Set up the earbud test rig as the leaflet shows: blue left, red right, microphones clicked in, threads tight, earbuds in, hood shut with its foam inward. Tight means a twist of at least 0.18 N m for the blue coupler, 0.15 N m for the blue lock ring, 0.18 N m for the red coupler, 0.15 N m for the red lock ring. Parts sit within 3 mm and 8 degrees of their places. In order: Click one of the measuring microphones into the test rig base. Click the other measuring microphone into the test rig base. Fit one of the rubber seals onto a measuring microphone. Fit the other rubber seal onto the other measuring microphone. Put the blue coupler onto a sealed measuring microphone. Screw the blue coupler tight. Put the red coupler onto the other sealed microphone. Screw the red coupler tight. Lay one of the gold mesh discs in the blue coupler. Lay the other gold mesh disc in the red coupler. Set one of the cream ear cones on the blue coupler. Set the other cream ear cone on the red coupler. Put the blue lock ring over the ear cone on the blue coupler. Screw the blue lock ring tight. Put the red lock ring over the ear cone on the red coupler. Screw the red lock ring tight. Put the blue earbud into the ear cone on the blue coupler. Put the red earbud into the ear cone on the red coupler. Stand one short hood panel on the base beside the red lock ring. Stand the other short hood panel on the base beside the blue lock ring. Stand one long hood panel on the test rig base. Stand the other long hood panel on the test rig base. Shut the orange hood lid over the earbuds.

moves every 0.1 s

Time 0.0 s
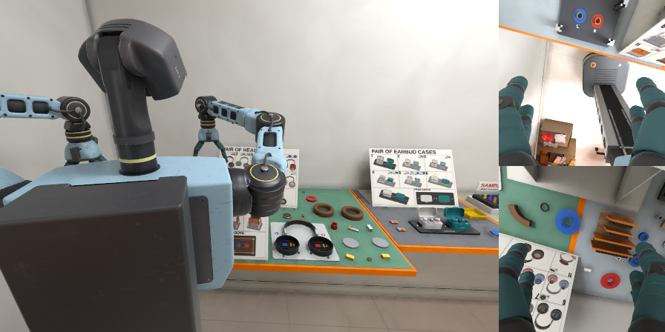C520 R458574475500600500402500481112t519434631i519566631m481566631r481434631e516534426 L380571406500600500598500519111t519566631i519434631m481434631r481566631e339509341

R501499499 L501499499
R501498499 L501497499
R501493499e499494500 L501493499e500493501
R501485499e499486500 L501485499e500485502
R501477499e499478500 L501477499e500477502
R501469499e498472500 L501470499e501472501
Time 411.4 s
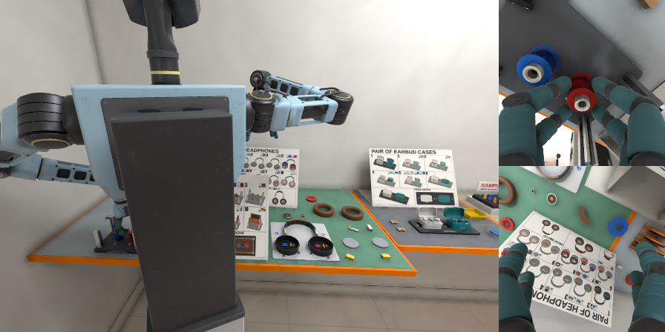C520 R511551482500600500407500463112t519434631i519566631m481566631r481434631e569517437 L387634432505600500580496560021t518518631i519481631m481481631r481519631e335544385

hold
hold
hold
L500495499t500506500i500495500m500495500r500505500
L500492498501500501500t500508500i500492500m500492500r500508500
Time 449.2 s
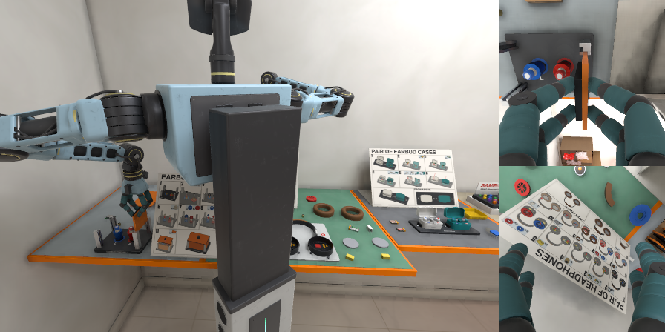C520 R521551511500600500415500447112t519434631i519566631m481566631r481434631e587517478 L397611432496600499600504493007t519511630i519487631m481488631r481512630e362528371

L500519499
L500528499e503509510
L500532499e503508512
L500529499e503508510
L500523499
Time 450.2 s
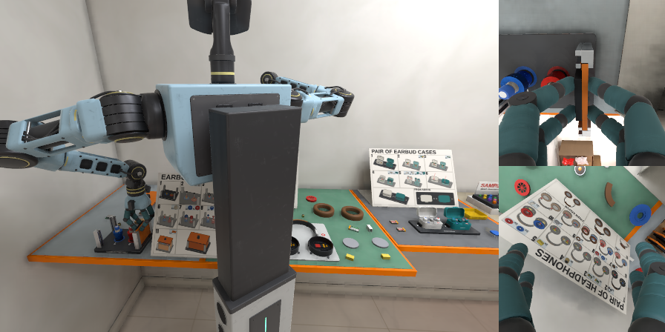C520 R521551511500600500415500447112t519434631i519566631m481566631r481434631e587517478 L397626432496600499600503493007t519511630i519487631m481488631r481512630e363534376

hold
hold
Lt500491496i500517492m500516492r500485493
Lt500501500i500501500m500500501r500501500
Lt500502500i500498500m500498500r500502500
Lt500504500i500496500m500496500r500504500
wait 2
Lt500502500m500498500
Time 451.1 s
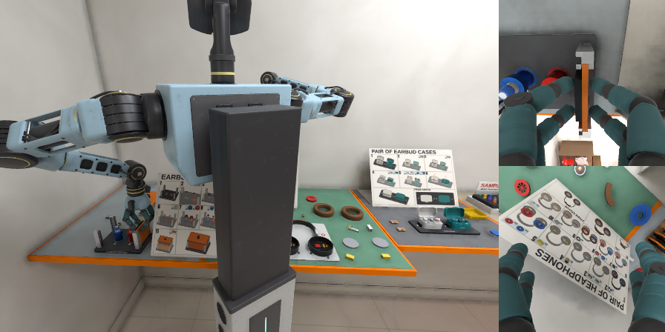C520 R521551511500600500415500447112t519434631i519566631m481566631r481434631e587517478 L397626432496600499600504493017t519516630i519483631m481483631r481516630e363534376

Li500499500r500501500
Lt500502500r500502500
Lm500499500
L500494499i500499500
L500484500t500501501r500501501
L499479509500491500500
L499481524500477499500
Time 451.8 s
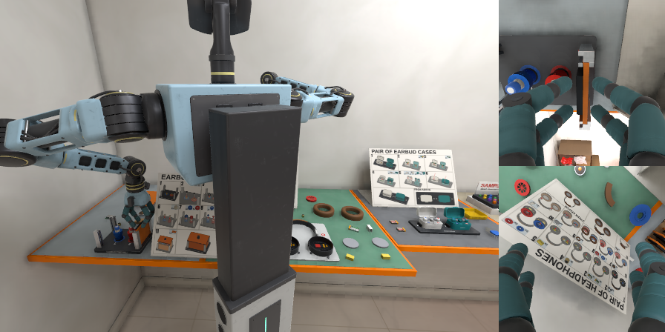C520 R521551511500600500415500447112t519434631i519566631m481566631r481434631e587517478 L396622433496600499600503497020t519519631i519482631m481482631r481519631e363532375

L497487540500461499500
L497491552500450499500
L497493558501445499500
L497493561501443499500e515506539
L498493559502442499500
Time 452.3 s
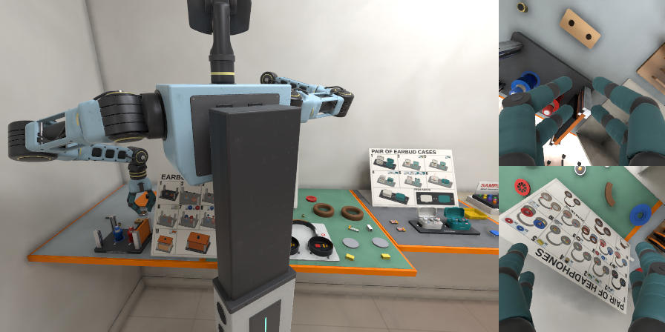C520 R521551511500600500415500447112t519434631i519566631m481566631r481434631e587517478 L391619453499600498580502561021t519519631i519482631m481482631r481519631e364535387

L500493557502442500500
L504494551502442500500
L510494544502442500500
L523495536502450500500
L541496528502465500500
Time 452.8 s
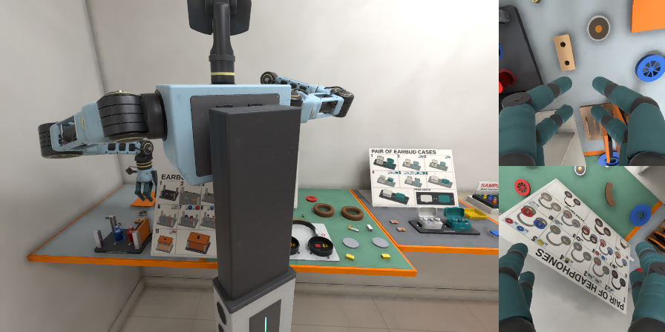C520 R521551511500600500415500447112t519434631i519566631m481566631r481434631e587517478 L391617473500600499516501599021t519519631i519482631m481482631r481519631e369538402

L559497515501481501500
L573498501
L578498489
L577499483501499500500
L565502483
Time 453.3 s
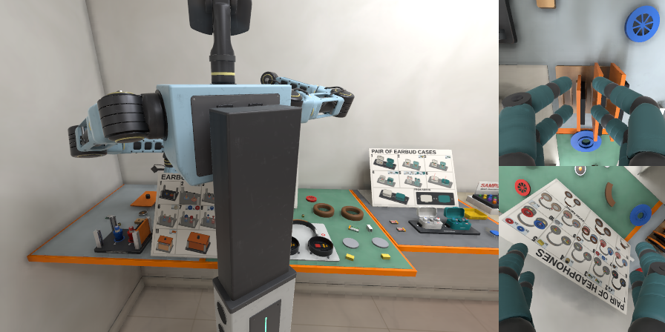C520 R521551511500600500415500447112t519434631i519566631m481566631r481434631e587517478 L419616478499600499505501600021t519519631i519482631m481482631r481519631e378541415

L547508487e521507514
L527511491
L513509495
L504504497
hold
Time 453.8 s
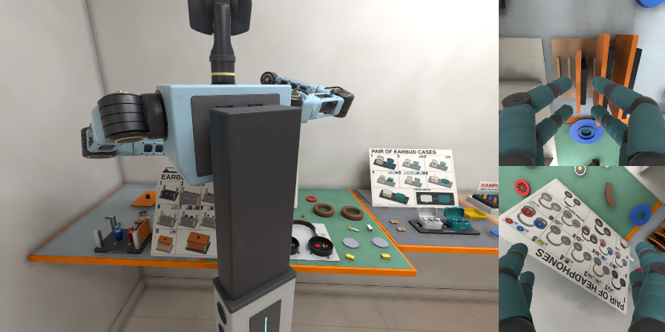C520 R521551511500600500415500447112t519434631i519566631m481566631r481434631e587517478 L429619477500600500504500600021t519519631i519482631m481482631r481519631e383544420

hold
L500503497
L500506496500501499500
L500510495
L500512497
L500513498
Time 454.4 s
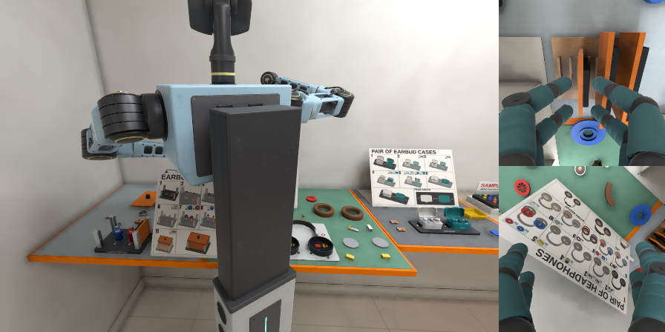C520 R521551511500600500415500447112t519434631i519566631m481566631r481434631e587517478 L429622477500600500505500600021t519519631i519482631m481482631r481519631e383545419

L500513498
L499513499
L499512499501500500500
L499509499
hold
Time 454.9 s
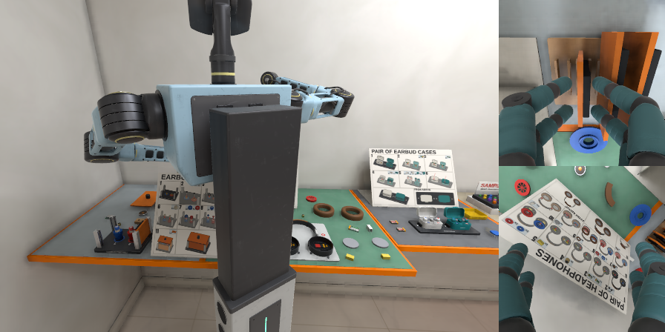C520 R521551511500600500415500447112t519434631i519566631m481566631r481434631e587517478 L429627477500600500505500600021t519519631i519482631m481482631r481519631e384547419

hold
hold
hold
L500499500t500494500i500504500m500505500r500494500
L500499501
Lt500494500i500504500r500494500
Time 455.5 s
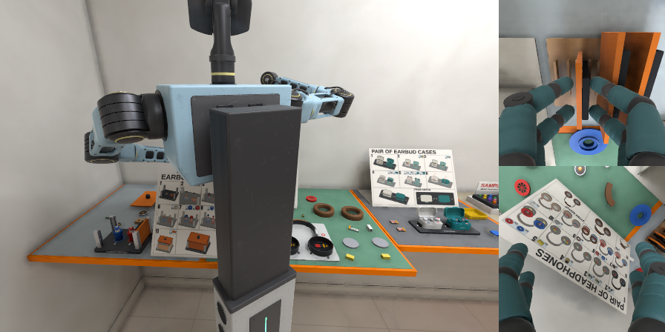C520 R521551511500600500415500447112t519434631i519566631m481566631r481434631e587517478 L429627477500600500505500600014t519515631i519484631m481485631r481515631e385547419

Lt500494500i500504500m500505500r500494500
Lt500499500i500500501m500501500r500498500
Lt500492496i500512495m500512495r500487494
Lt500485492i500524488m500524488r500477487
Lt500480488i500531481m500531481r500469481
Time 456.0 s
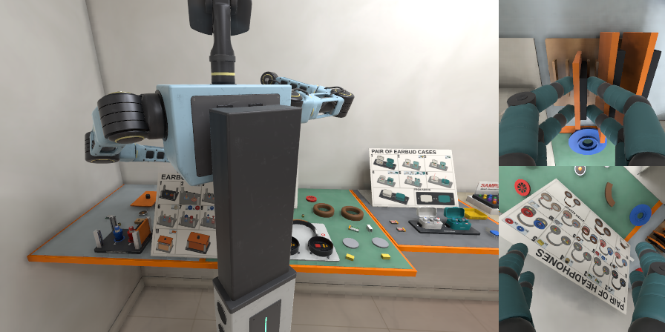C520 R521551511500600500415500447112t519434631i519566631m481566631r481434631e587517478 L429627477500600500505500600008t519511631i519486631m481487631r481511631e385547419

Lt500481490i500530483r500471483
hold
L500498499
L500497499
L500492499
L499485499
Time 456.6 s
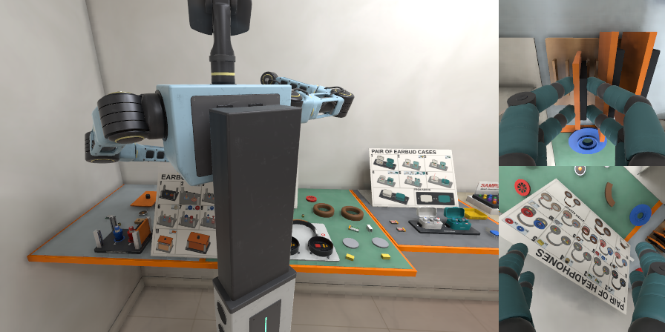C520 R521551511500600500415500447112t519434631i519566631m481566631r481434631e587517478 L429627477500600500505500600007t519510630i519487630m481487631r481511631e385547420

L492475500
L480464504
L463463508
L445473512
L431486514
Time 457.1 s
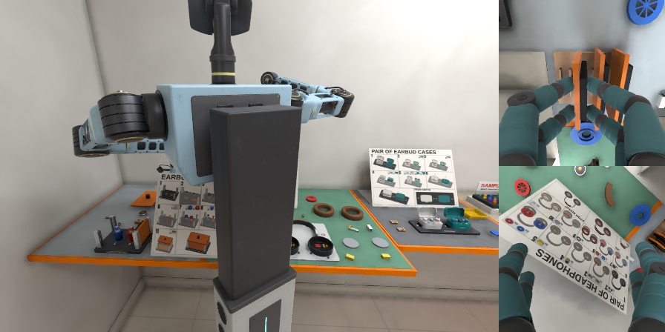C520 R521551511500600500415500447112t519434631i519566631m481566631r481434631e587517478 L420615478500600501505499600007t519510630i519487630m481487631r481511631e378541416

L423494515
L421496509500502500500
L422495500500505500500
L429493489500515501500
L439492480499529501500
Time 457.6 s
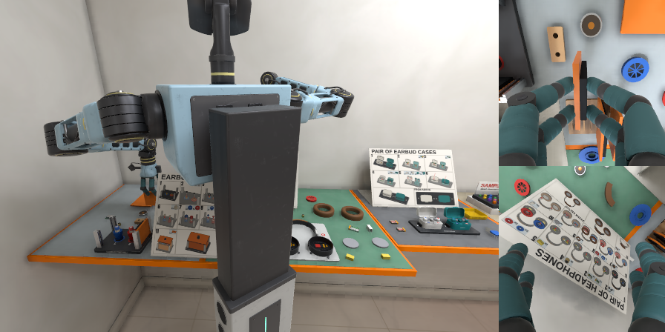C520 R521551511500600500415500447112t519434631i519566631m481566631r481434631e587517478 L390613475501600500511500599007t519510630i519487630m481487630r481511631e370537404

L450491472499543501500
L457490465499551501500
L460489459499554501500
L462488454499555501500
L463487451499556501500
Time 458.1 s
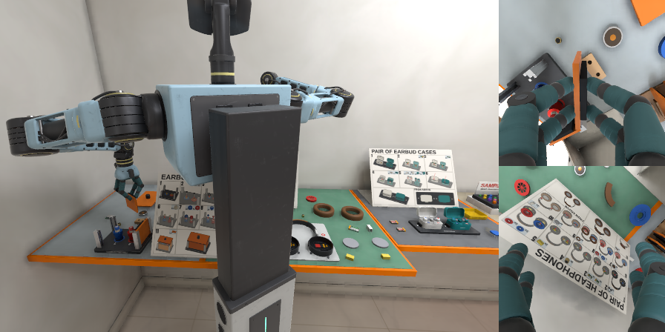C520 R521551511500600500415500447112t519434631i519566631m481566631r481434631e587517478 L375609459499600499568501573007t519510630i519487630m481487630r481511631e363531387

L464487449498556501500t500483491i500530482m500530482
L465487449498555501500
L466488451499552501500
L472493460499544501500
L480501471499531501500
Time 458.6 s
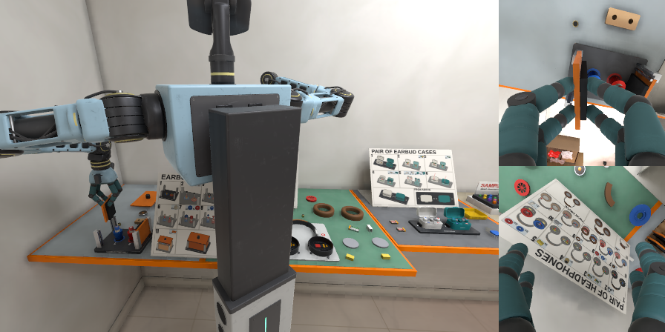C520 R521551511500600500415500447112t519434631i519566631m481566631r481434631e587517478 L365604438497600500599503510007t519511630i519487630m481487630r481511631e362526365

L489507483499518501500
hold
hold
hold
hold
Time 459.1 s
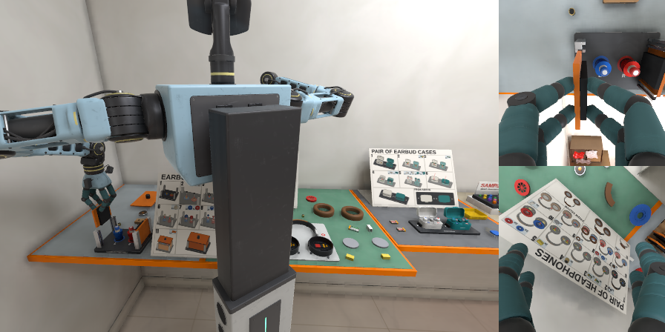C520 R521551511500600500415500447112t519434631i519566631m481566631r481434631e587517478 L363606433496600499600504494007t519511630i519487630m481487630r481511631e363525361

hold
hold
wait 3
L501501500500500499500
L500502500
L500504500
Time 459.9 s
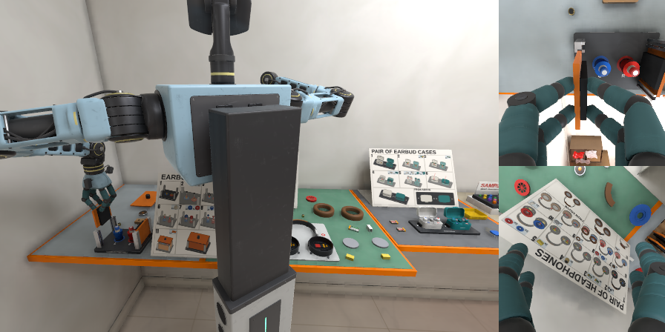C520 R521551511500600500415500447112t519434631i519566631m481566631r481434631e587517478 L363607433497600499600503494007t519511630i519487630m481487630r481511631e363526362

L500504500
L500506499
L500507499
L500508499
L500508499
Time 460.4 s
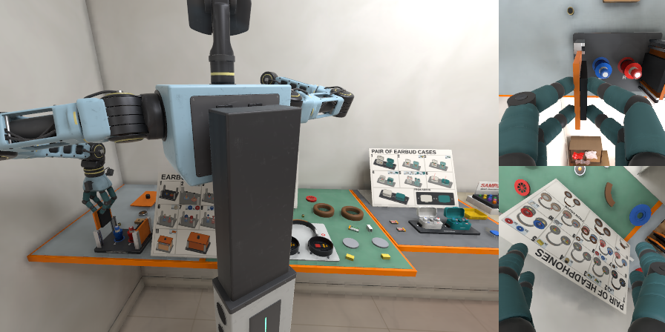C520 R521551511500600500415500447112t519434631i519566631m481566631r481434631e587517478 L363609434497600499600503494007t519511630i519487630m481487630r481511631e363526363

hold
L501503499
hold
hold
hold
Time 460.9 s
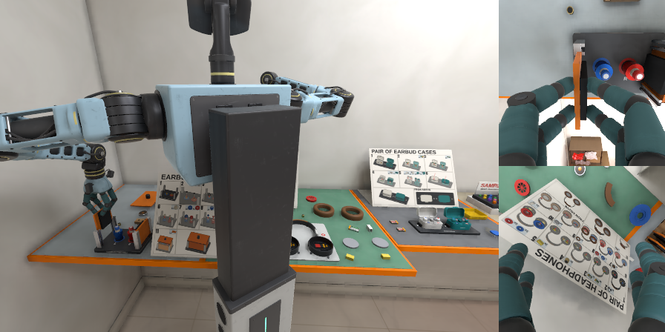C520 R521551511500600500415500447112t519434631i519566631m481566631r481434631e587517478 L363611433497600499600503494007t519511630i519487630m481487630r481511631e363527363

L500509499t500483492r500471482e500499506
L500519499
L500528500
L500532499
L500528499
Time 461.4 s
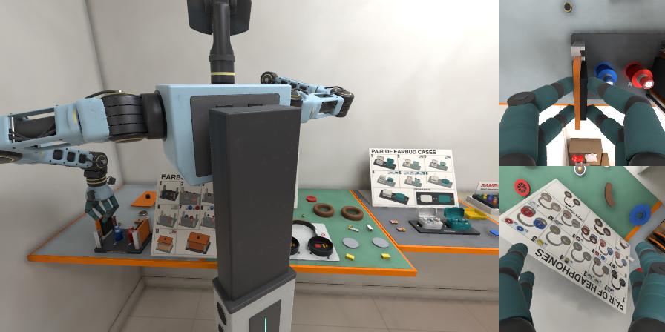C520 R521551511500600500415500447112t519434631i519566631m481566631r481434631e587517478 L363619434497600499600502494007t519511630i519487630m481487630r481511631e363528366

L500523499
L500517499
L501514499
L501509499
L501505499
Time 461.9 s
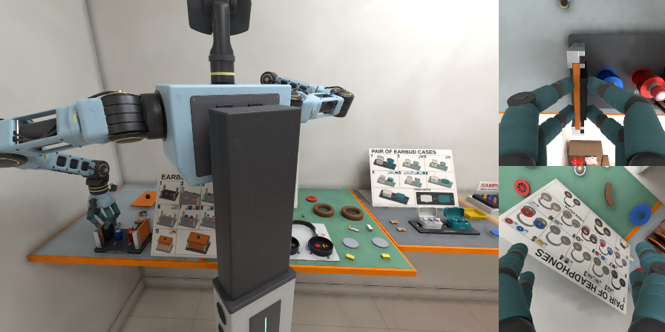C520 R521551511500600500415500447112t519434631i519566631m481566631r481434631e587517478 L363626434497600499600503494007t519511630i519487630m481487630r481511631e363531369

hold
hold
Lt500487495i500523488m500524487r500478488
Lt500496499i500508497m500509497r500492497
Lt500501500i500499500m500499500r500501500
Lt500503500i500497500m500497500r500503500
Lt500504500i500496500m500496500r500504500
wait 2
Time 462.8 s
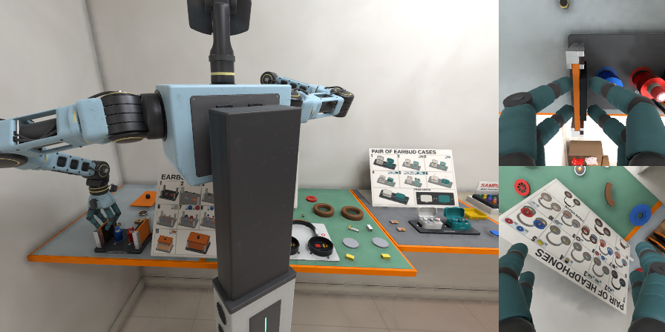C520 R521551511500600500415500447112t519434631i519566631m481566631r481434631e587517478 L363626434497600499600503494017t519515631i519482631m481483631r481516631e363531369

Lt500502500i500500501r500503500
Lt500502500
Lt500502500
L500498499i500499500
L500490499i500499500m500499500
L502481501500499500500
L510475505500493500500
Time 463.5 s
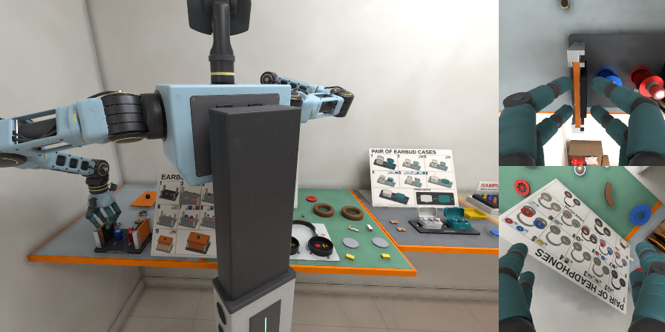C520 R521551511500600500415500447112t519434631i519566631m481566631r481434631e587517478 L363624434497600499600503494020t519518631i519482631m481482631r481518631e363530368

L522475512500486500500
L538482520500475499500
L552489529500466499500
L562495535500460499500
L567497538500456499500e516514554
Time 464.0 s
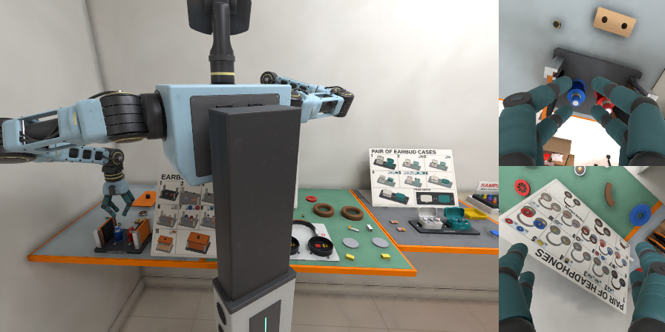C520 R521551511500600500415500447112t519434631i519566631m481566631r481434631e587517478 L375617445498600499596502527020t519518631i519482631m481481631r481518631e362532376

L569498538501455499500
L570498538501454500500
L570498538501454500500
L570497538501454500500
L570497538502454499500
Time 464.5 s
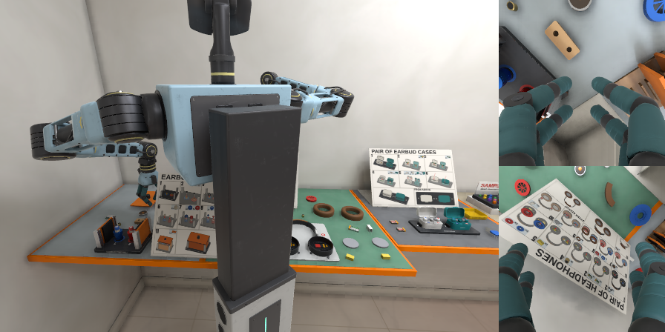C520 R521551511500600500415500447112t519434631i519566631m481566631r481434631e587517478 L399617465499600498563502578020t519518631i519482631m481481631r481518631e368538400

L569497538502455499500
L565498535502457500500
L557499530501462500500
L542504521501472500500
L526509513502482500500
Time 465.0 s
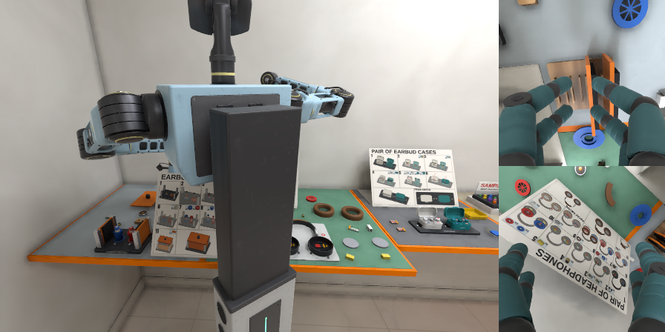C520 R521551511500600500415500447112t519434631i519566631m481566631r481434631e587517478 L421616483500600499513502599020t519518631i519482631m481481631r481518631e383544419

L512510506
hold
hold
hold
hold
hold
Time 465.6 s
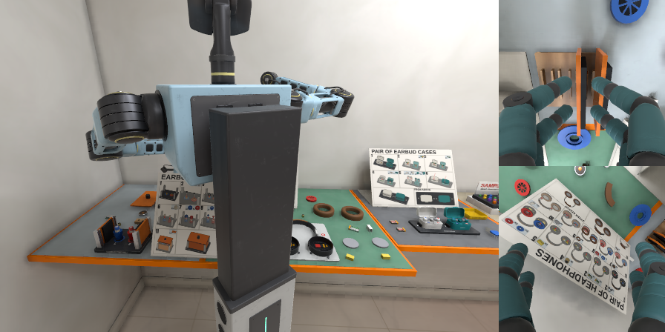C520 R521551511500600500415500447112t519434631i519566631m481566631r481434631e587517478 L423619486499600500505500600020t519518631i519482631m481481631r481518631e386546421

hold
L498499498
hold
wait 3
L499503498
L499507497499500499500
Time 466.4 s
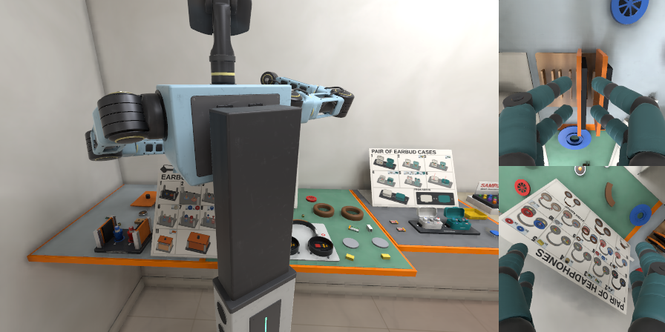C520 R521551511500600500415500447112t519434631i519566631m481566631r481434631e587517478 L423619485499600500505500600020t519518631i519482631m481481631r481518631e385546421

L498511497
L499512497
L499513498
L500513498
L499513498
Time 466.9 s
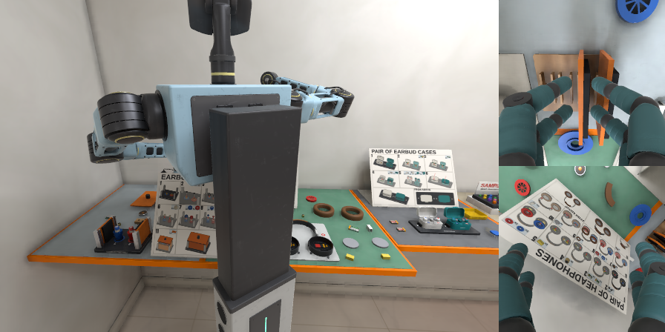C520 R521551511500600500415500447112t519434631i519566631m481566631r481434631e587517478 L423624485501600499505501600020t519518631i519482631m481481631r481518631e387548421

L499512499
hold
L500504498
hold
L500500498
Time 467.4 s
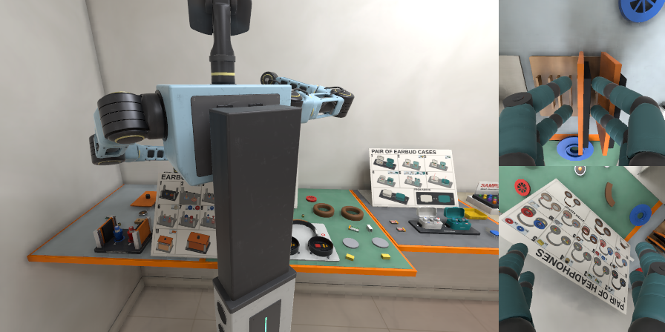C520 R521551511500600500415500447112t519434631i519566631m481566631r481434631e587517478 L423627485500600499505501600020t519518631i519482631m481481631r481518631e387549421

hold
hold
L500500500t500496500i500506500m500505500r500495500
L500500501
Lt500496500i500506500r500495500
L500499500t500496500i500506500m500505500r500495500
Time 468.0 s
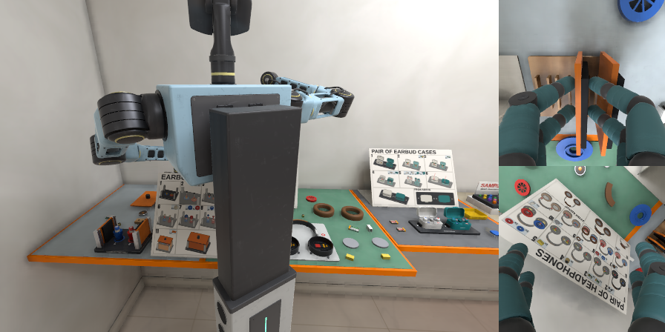C520 R521551511500600500415500447112t519434631i519566631m481566631r481434631e587517478 L423627485500600499505501600012t519514631i519486632m481486631r481514631e388549421

Lt500501500i500501499m500505500r500499500
Lt500497499i500507497m500505498r500494498
Lt500489495i500518491m500516492r500482492
Lt500481491i500528485m500526485r500472484
Lt500480490i500530482m500529483r500469481
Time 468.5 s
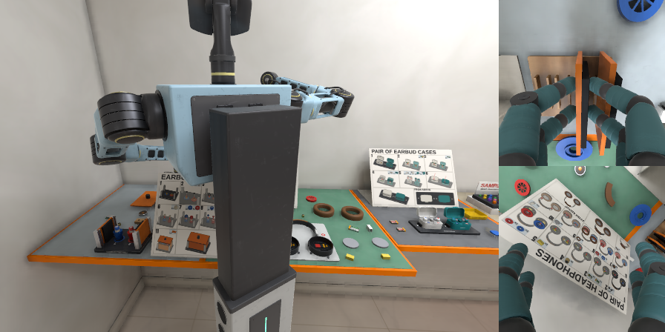C520 R521551511500600500415500447112t519434631i519566631m481566631r481434631e587517478 L423627485500600499505501600008t519513630i519489631m481488630r481512631e388549421

Lr500470482
L499498499
L499497499
L499491499
L500484499
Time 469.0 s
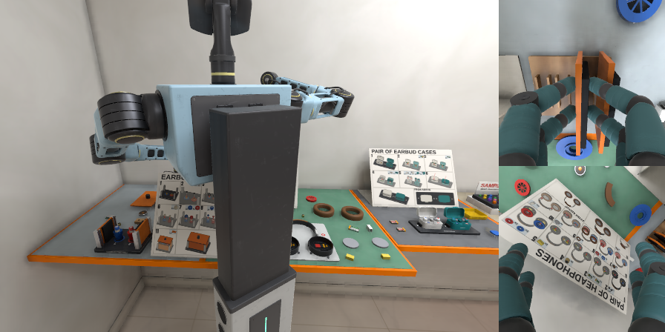C520 R521551511500600500415500447112t519434631i519566631m481566631r481434631e587517478 L423626485500600499505501600007t519512630i519489631m481488630r481512631e388549421

L496471499
L490456500
L474451503
L453459505
L434472505
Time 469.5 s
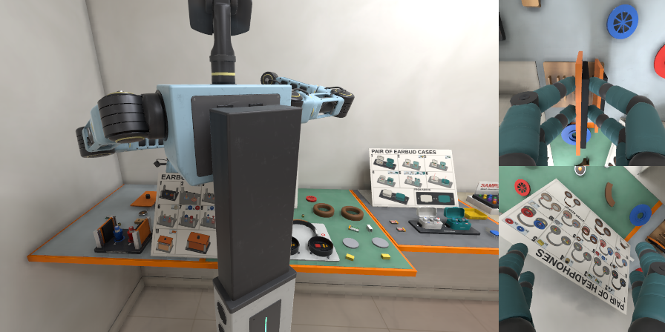C520 R521551511500600500415500447112t519434631i519566631m481566631r481434631e587517478 L414611485500600500505500600007t519512630i519489631m481488630r481512631e381542419

L423485503
L420492494
L422495480
L431495463
L442494446
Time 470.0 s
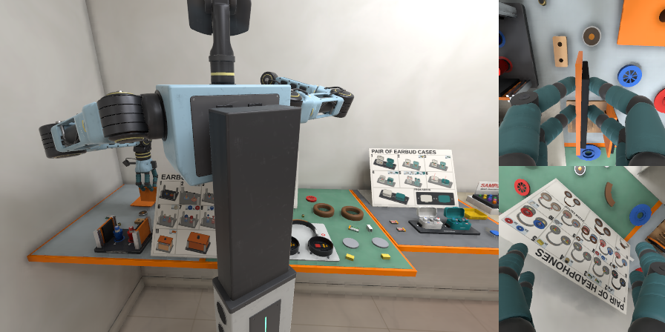C520 R521551511500600500415500447112t519434631i519566631m481566631r481434631e587517478 L386608474501600500505500600007t519512630i519489631m481488630r481512631e370538403

L453493435500499500500
L461493427
L465493423
L468493422
L469493424
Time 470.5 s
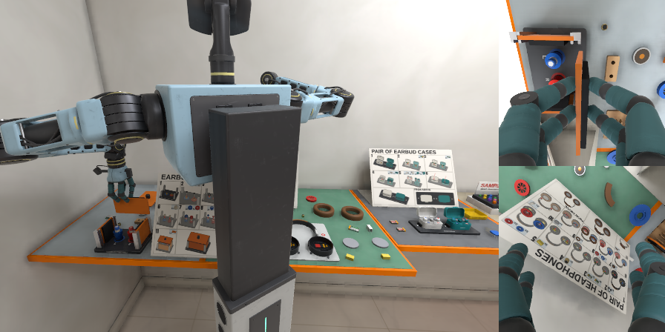C520 R521551511500600500415500447112t519434631i519566631m481566631r481434631e587517478 L376605444500600501504499600007t519512630i519489631m481488630r481512631e362532373

L471493427498500499500
L477497438
L484504455
L491509473
hold
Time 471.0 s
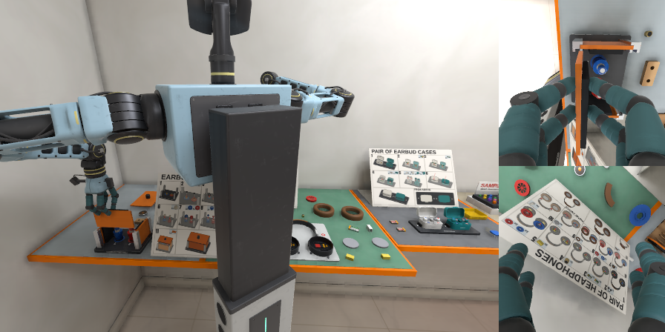C520 R521551511500600500415500447112t519434631i519566631m481566631r481434631e587517478 L372606423501600500504500600007t519512630i519489631m481488630r481512631e366524352

hold
hold
hold
hold
hold
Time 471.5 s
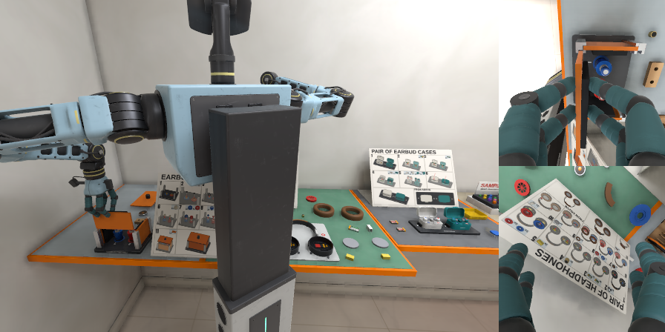C520 R521551511500600500415500447112t519434631i519566631m481566631r481434631e587517478 L372606422501600499504501600007t519512630i519489631m481488630r481512631e366524351

hold
L501500499
hold
hold
L501499499
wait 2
L500501500
L500502500499500500500
L500503500
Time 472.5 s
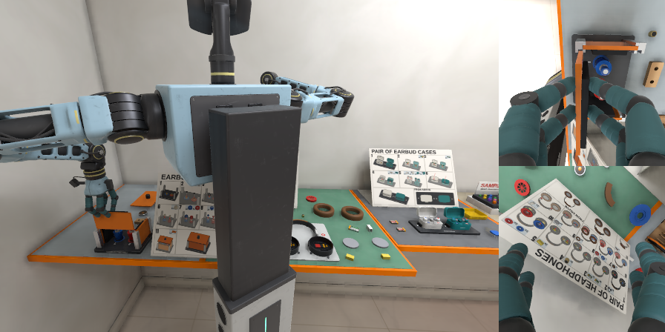C520 R521551511500600500415500447112t519434631i519566631m481566631r481434631e587517478 L372607422502600499504501600007t519512630i519489631m481488630r481512631e366524351

L501504499
L501506499
L501507499
L500508499
L500508499
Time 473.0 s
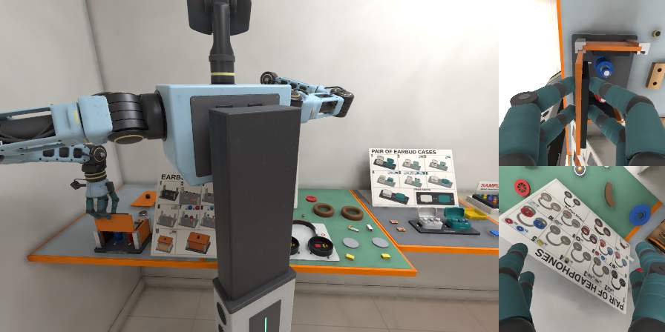C520 R521551511500600500415500447112t519434631i519566631m481566631r481434631e587517478 L373609422502600498504502600007t519512630i519489631m481488630r481512631e366525353

Li500529483m500529482r500470482
L500503499
hold
hold
hold
L501509499
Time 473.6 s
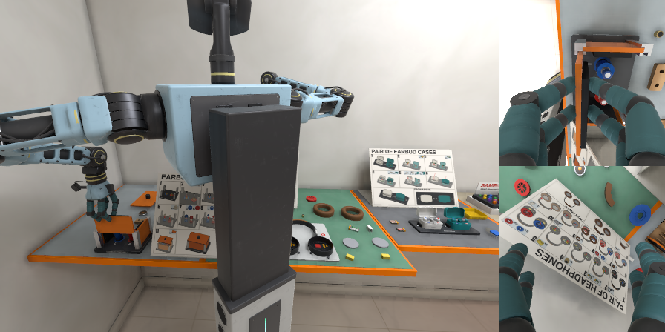C520 R521551511500600500415500447112t519434631i519566631m481566631r481434631e587517478 L372611422502600498504502600007t519512630i519489631m481488630r481512631e366526353

L501519499
L501528499
L500532499
L500529499
L500523499e500506511
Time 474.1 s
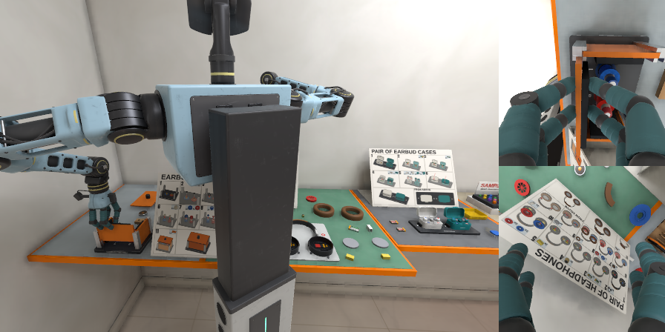C520 R521551511500600500415500447112t519434631i519566631m481566631r481434631e587517478 L373620422502600498504502600007t519512630i519489631m481488630r481512631e365529356

L500517499
L501514499
hold
L500505499
hold
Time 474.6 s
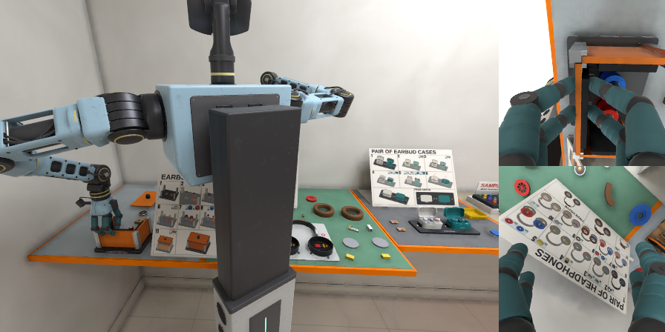C520 R521551511500600500415500447112t519434631i519566631m481566631r481434631e587517478 L373626422502600498504502600007t519512630i519489631m481488630r481512631e365531359

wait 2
Lt500491496i500515493m500516492r500484492
Lt500499500i500500499m500501500r500501500
Lt500502500i500498500m500498500r500502500
Lt500503500i500497500m500497500r500503500
Li500498500
Lt500502500
